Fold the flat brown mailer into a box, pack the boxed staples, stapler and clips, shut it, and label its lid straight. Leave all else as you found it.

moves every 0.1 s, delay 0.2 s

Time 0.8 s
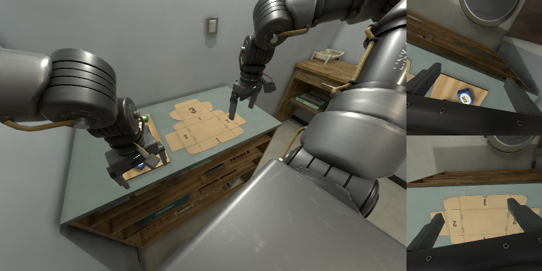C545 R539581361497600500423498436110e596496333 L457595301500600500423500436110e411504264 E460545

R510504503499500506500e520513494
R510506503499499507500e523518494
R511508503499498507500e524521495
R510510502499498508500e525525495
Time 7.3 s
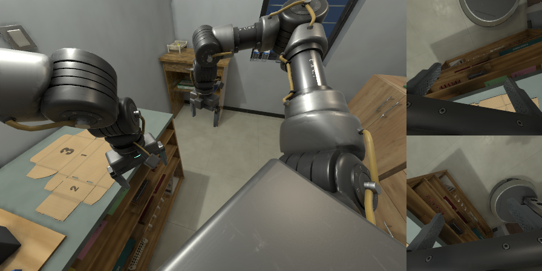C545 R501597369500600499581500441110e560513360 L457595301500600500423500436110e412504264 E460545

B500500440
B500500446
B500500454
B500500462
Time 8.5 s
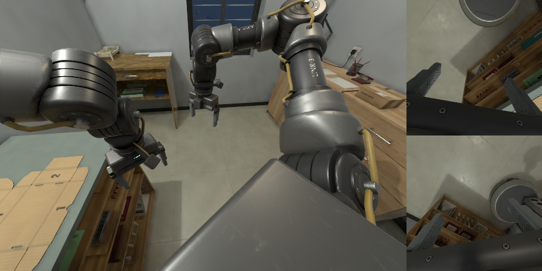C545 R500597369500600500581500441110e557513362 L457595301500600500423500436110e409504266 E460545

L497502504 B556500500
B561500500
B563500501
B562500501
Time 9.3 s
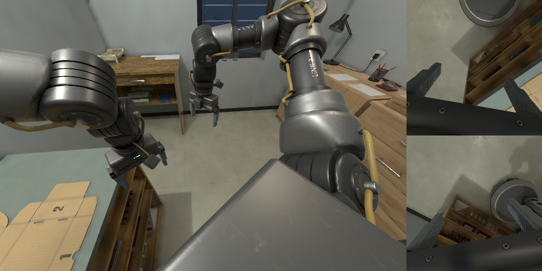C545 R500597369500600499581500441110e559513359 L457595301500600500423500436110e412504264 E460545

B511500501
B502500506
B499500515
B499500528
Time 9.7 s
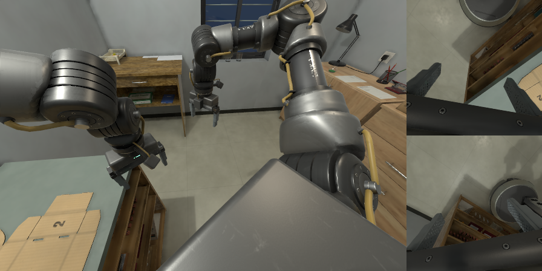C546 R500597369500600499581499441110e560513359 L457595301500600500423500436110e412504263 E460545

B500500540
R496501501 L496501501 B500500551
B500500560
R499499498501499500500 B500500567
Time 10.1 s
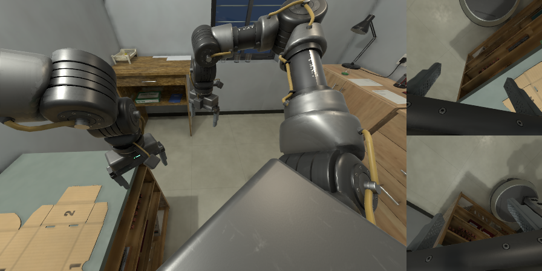C545 R500597369500600500581500441110e558513360 L457595301500600500423500436110e411504264 E460545

R500499498 L500499497 B500500573
B500500577
R499500500 B500500579
B500500578
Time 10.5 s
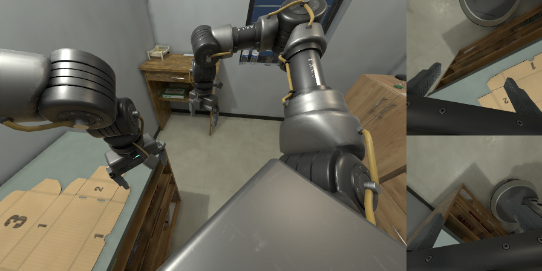C545 R500597369500600500581500442110e559513360 L456595301500600500423500436110e411504264 E460545

B500500577
B500500574
B500500567
L501500500 B500500559
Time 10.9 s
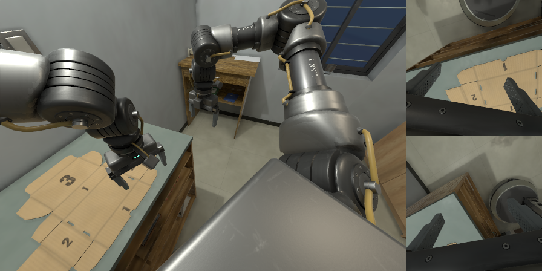C545 R500597369500600500581500442110e559513360 L456595301500600500423500436110e411504263 E460545

B500500551
R501500500 B500500540
R502500500 B500500529
B500500517
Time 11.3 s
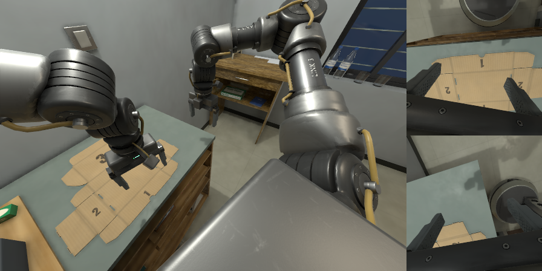C545 R500597369500600500581500442110e559513360 L457595301500600500423500436110e411504264 E460545

R503500500500501500500 L502500501
R502500500 L502500501
hold
hold
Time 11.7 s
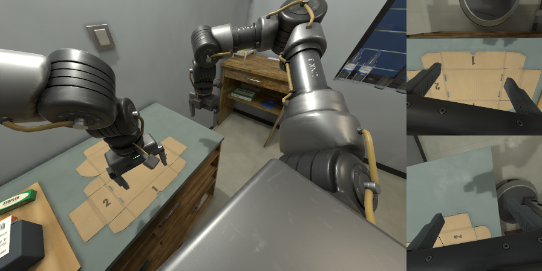C545 R500597369500600500581500441110e559513360 L457595301500600500423500436110e412504264 E460545

hold
hold
E513501
E539503
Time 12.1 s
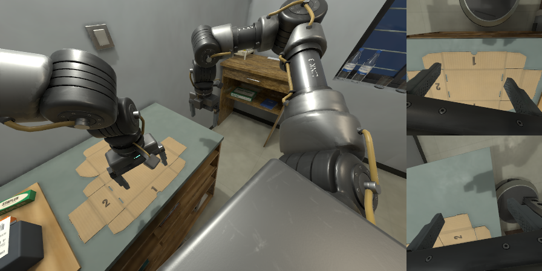C545 R500597369500600500581500441110e559513360 L457595301500600500423500436110e411504264 E460545

E573505
E605507
E627509
E636510
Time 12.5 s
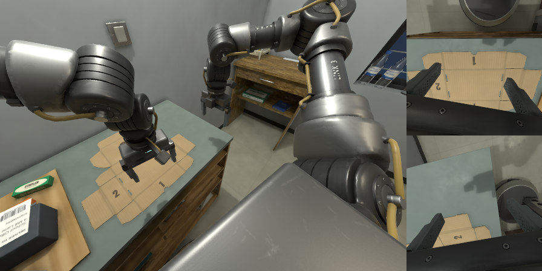C546 R518597368500600500572500431110e575513351 L467595306500600500416500446110e416504275 E468546

E630510
E609508
E576505
hold
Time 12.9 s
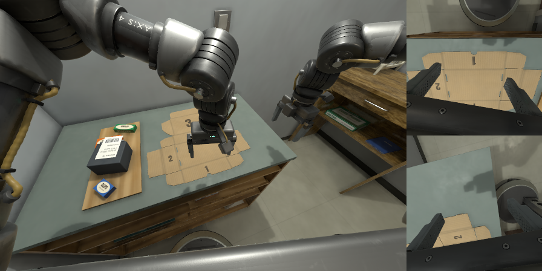C548 R588596339500600500526500403110e628512295 L512594313500600500400500498110e453503312 E499548

hold
hold
hold
hold
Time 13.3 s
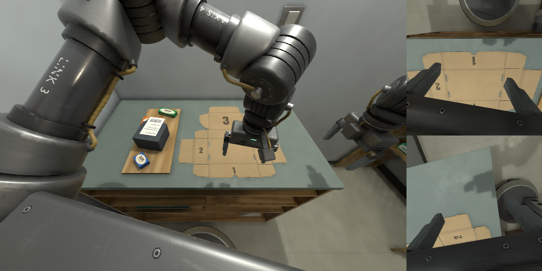C549 R613596313500600500500500400110e641512260 L533594307500600500403500524110e476502322 E514549

hold
hold
R491503498500500500460 L499504506501480500486
R482507497500500500460 L499508513502461500500
R477509497500500500460 L498510517502451500500
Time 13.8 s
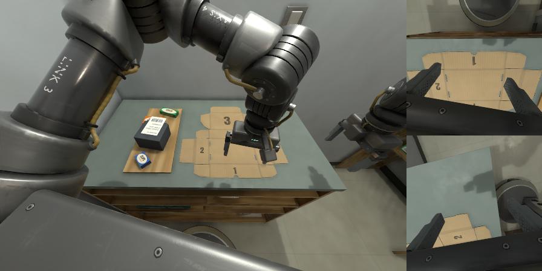C549 R613596312500600500500500400110e641512259 L533594307500600500403500522110e476502322 E514549

R477508497500500500460 L498509517502451500500
R477508496500500500460 L497509516502450501500e503507503
R478508496500500500460 L497509515502451502500e504502499
R478508496500500500460 L498509515502451502500e504506501
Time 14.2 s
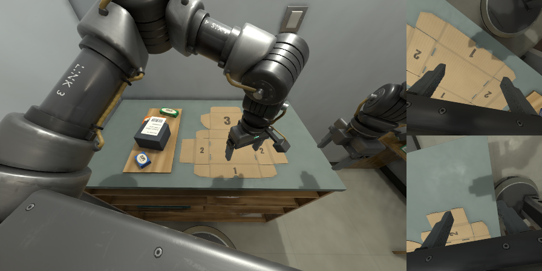C549 R604599310500600500500500400068e639512262 L533598314499600502411500455096e476508325 E514549

R478509496500500501460 L498510515502450502500e504507501
R477509497500500501467 L497510516502450502500e504506501
R478508497 L498509515501451502500e503509503
R477508496 L498509514500451502500e502507503
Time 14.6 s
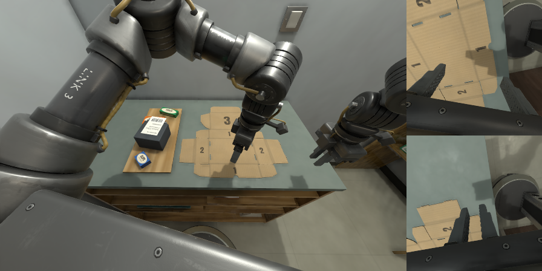C549 R595603309500600500500500400011e636513268 L532602320494600502461499408096e478510326 E514549

R477508496 L498510514500451502500e501509504
R478508496 L498509514500450502500e499513507
R478509496 L498509514500451502500e497512507
R478509497 L499509514499451502500e496512508
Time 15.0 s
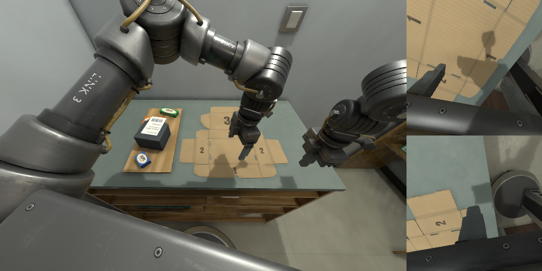C549 R585607307500600500500500400000e631514275 L531606327491599496539500408096e479515328 E514549

R477508497 L499509514498451502500e493515510
R478508496 L499510514498451501500e491514510
R478508496 L500510514498451501500e488513510
R478508496 L500509515498451501500
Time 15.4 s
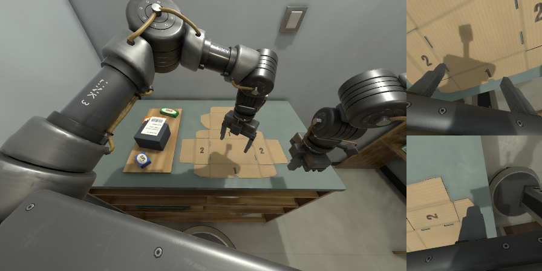C549 R577610306500600500500500400000e627515280 L530610332493599488585500448096e477519331 E514549

R477509496 L501509515498451500500
R477509497 L500509515498451500500
R477508496 L500509516498451500500
R478508496 L501509516498451499500
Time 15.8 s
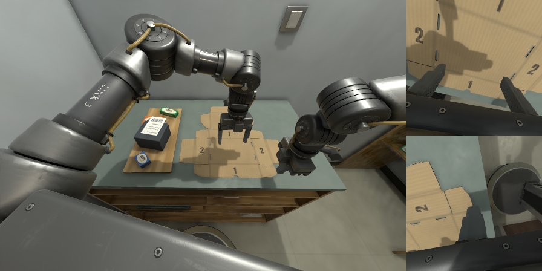C549 R567614305500600500500500400000e620516287 L531613338503599484599500515096e471526336 E514549

R478508496e478501515 L501510516499450499500
R478508496e476502515 L500510516499450498500
R478508496 L500509517499451498500
R477509496 L500509518499451498500e484508505
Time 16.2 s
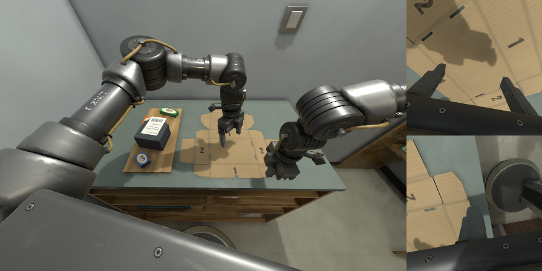C549 R558617303500600500500500400000e612518294 L531617345514598487565500576096e463536340 E514549

R479508497 L501509517499454498500e489505503
R487505498 L500505510500471499500e493504502
L500502503500488499500e496503501
hold
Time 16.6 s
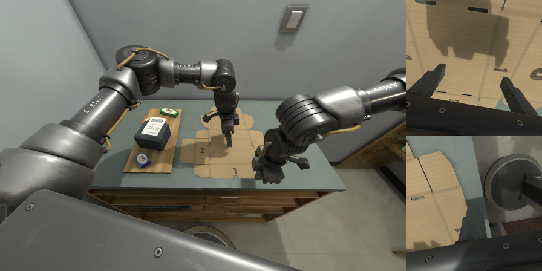C549 R549621301500600500500500400000e602521300 L531622352522597499502500600096e457542343 E514549

hold
hold
hold
R500504500 L500513500
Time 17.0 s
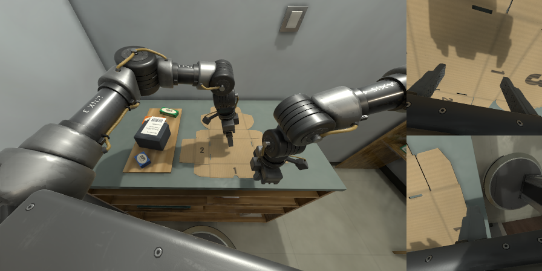C549 R549621302500600500500500400000e602520300 L531621352523597500500500600096e456541343 E514549

R500509500 L501525500
R500512501 L501525500500501501500
R500512501 L501516501
R501511501 L500510500
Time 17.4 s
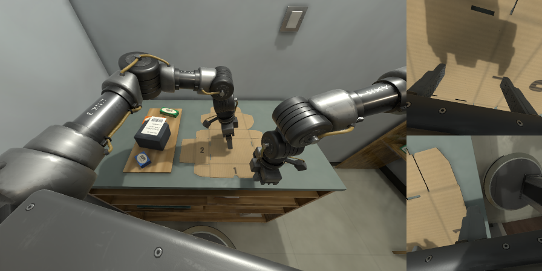C549 R549623302500600500500500400000e602522301 L531628352523597500500500600096e457545343 E514549

R501510500500500499500 L499509499
R500507500 L499506499
hold
hold
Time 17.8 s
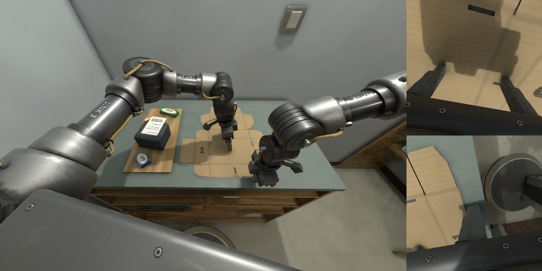C549 R549628302501600500500500400000e601527303 L531631353523597500501500600096e458548343 E514549

hold
R500508502 L499507499
R501515504 L499508499
R501513506
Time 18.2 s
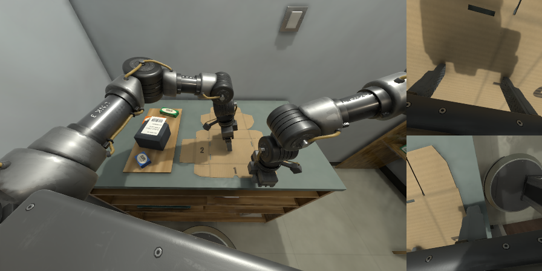C549 R549628302501600500500500400000e601527303 L531631353523597500501500600096e458548343 E514549

R500505507
R500500507
R500500507
R500500506
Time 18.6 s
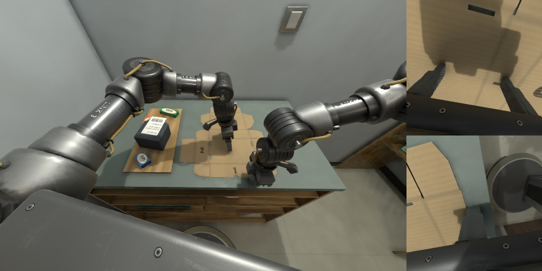C549 R549632304501600500500500400000e601531305 L531631353523597500501500600096e458548344 E514549

hold
hold
hold
R500498505 L500508499500500500500
R500495505
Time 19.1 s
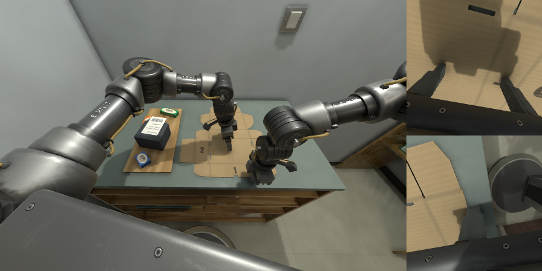C549 R550632305501600499500499400000e601531305 L531631353523597500501500600096e458548344 E514549

R500492506
R499491506
R499489507
R499487509
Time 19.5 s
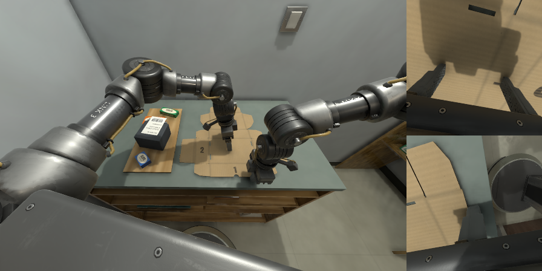C549 R550631305501600499500499400000e601530304 L531631353523597500501500600096e457548344 E514549

R499486512
R499486514
R499486516
R499487518e501487496
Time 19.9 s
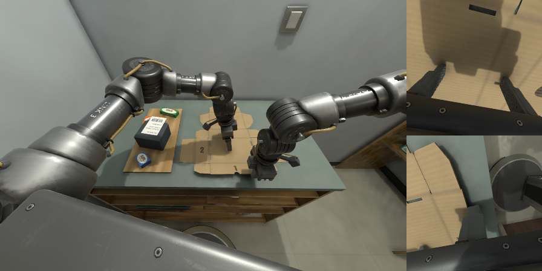C549 R550626307501600499500499400000e601526303 L531631353523597500500500600095e457548344 E514549

R500490517e500490497
R501492517e499493498
R501496518500500501500e499496499
R501499520e498500501
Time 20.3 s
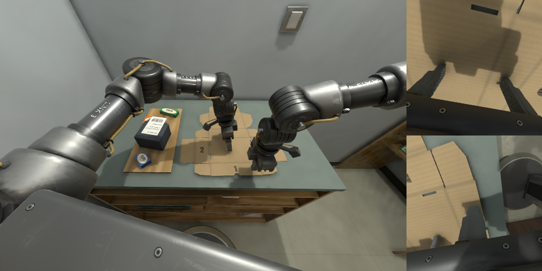C549 R550621313501600500500500400000e602522302 L531631353523597500501500600096e458548343 E514549

R500502521503500500500
R500504522507500500500
R501507521509500500500
R501509519510500500500
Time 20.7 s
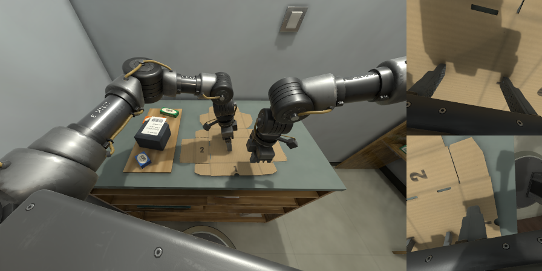C549 R549620321500600503500503400000e600522302 L531631353523597500501500600096e458548343 E514549

R501510515510500500500
R501507508508500500500
R501494491501500500500
R500483474494500500500
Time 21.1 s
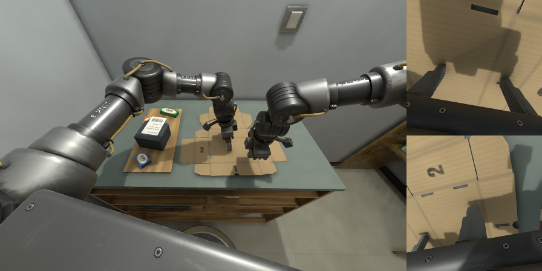C549 R550624328500599516500516401000e601525303 L531631353523597500501500600096e458548343 E514549

R500482457488500500500e503481492
R500489450485500500500e503486493
R500495465489500500500
R500499486
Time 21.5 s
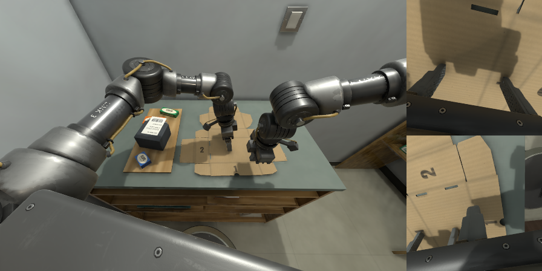C549 R550619319500600509500509400000e602520301 L531631353523597500501500600096e458548344 E514549

hold
hold
hold
hold
